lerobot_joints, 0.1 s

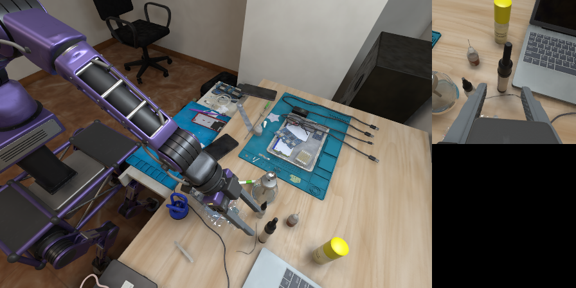R joints 80 57 -6 67 22 12 -19, 117 -799 864, 10 -70 -71, -99 -14 0, 48. Torso joints 56. Camera -82 -803 1343, 56 31 -77, 51 -86 3
{"j1.pos": 80.2, "j2.pos": 57.3, "j3.pos": -5.8, "j4.pos": 66.6, "j5.pos": 21.5, "j6.pos": 12.0, "j7.pos": -18.8, "grip.pos": 59, "t1.pos": 55.7}

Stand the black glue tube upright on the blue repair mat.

{"j1.pos": 79.8, "j2.pos": 65.2, "j3.pos": -7.6, "j4.pos": 55.8, "j5.pos": 21.7, "j6.pos": 14.8, "j7.pos": -17.0, "grip.pos": 59, "t1.pos": 55.8}
